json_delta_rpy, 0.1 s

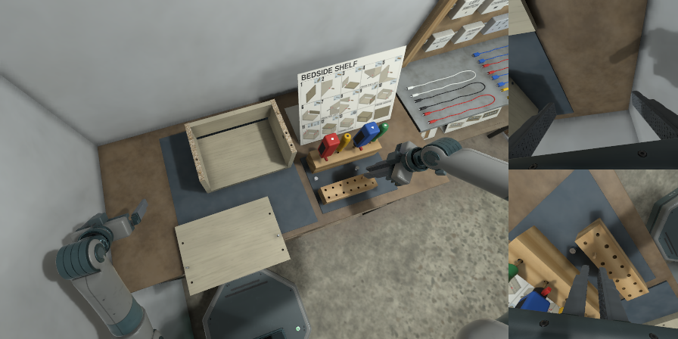R 458 -566 969, 22 22 -95, -71 71 0, 16. L 572 256 1038, 57 0 -82, 0 100 0, 128. Base. Camera 301 -80 1810, 33 -11 -94, -32 -95 0

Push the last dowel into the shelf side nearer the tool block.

{"right": {"position": {"x": 0.3, "y": -0.4, "z": -8.2}}}
